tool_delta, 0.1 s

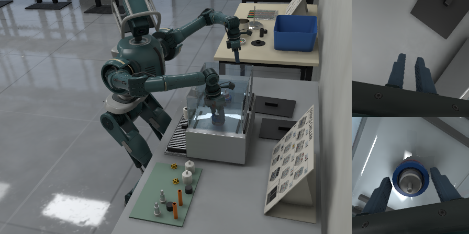R 125 961 1459, 15 99 7, 44 0 -90, 66. L 273 915 1933, 13 99 -4, -3 -3 -100, 18. Base. Camera 1158, -4 55 84, 100 7 0

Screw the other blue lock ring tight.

R500500500509500446500 L500500500 B500500500
